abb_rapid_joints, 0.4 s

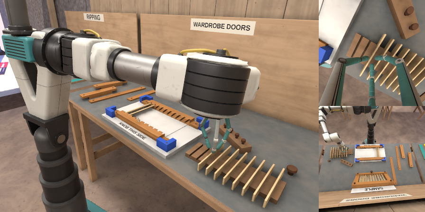R joints 86 102 -95 109 -92 78 -72, 328 -517 62, -1 0 -100, -19 -98 0, 21, tips 0 -17 200, 15 9 200, -14 9 200. Torso joints 321. Base. Camera -351 -692 549, 77 47 -42, 53 -85 0
MoveAbsJ [85.6,102.3,-94.7,108.5,-92.5,78.2,-72.3], vmax, fine, tool0;
g_MoveTo 21.2;
Set_thumb [0.0,-17.0,199.8];
Set_index [14.8,8.7,200.1];
Set_middle [-14.4,8.8,199.9];
Set_torso [320.7];
Set_base [0.0,0.0,0.0];

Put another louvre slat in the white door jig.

MoveAbsJ [84.8,101.8,-95.6,108.3,-93.0,76.4,-71.9], vmax, fine, tool0;
g_MoveTo 21.7;
Set_index [14.9,8.7,200.0];
Set_middle [-14.5,8.9,199.8];
Set_base [0.0,-0.1,0.0];
